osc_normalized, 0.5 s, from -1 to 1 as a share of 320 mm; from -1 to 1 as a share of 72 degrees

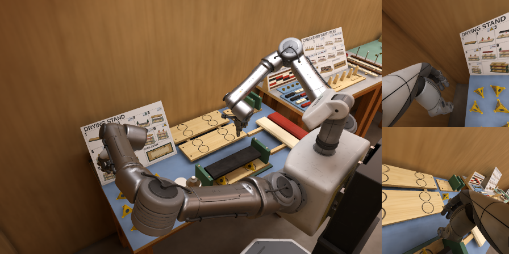R 512 -177 155, -1 -2 -100, 54 -84 1, 30, tips 15 28 134, 25 74 135, 6 73 135, -11 44 71. L 598 470 283, 0 0 -100, -88 -48 0, 39, tips 14 -23 134, 26 -78 136, 6 -79 135, -10 -43 71. Base. Camera -141 785 1085, 57 -54 -62, -69 -72 -1

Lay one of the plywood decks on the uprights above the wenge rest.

[0.293, 0.100, -0.118, -0.002, -0.004, 0.487, 0.43, 0.000, 0.000, 0.000, 0.000, 0.000, 0.000, 0.000, 0.000, 0.000, 0.000, 0.000, 0.000, 0.000, 0.000, 0.000, 0.000, 0.000, 0.000, 0.24, 0.000, 0.000, 0.000, 0.000, 0.000, 0.000, 0.000, 0.000, 0.000, 0.000, 0.000, 0.000, 0.000, 0.000, 0.000]
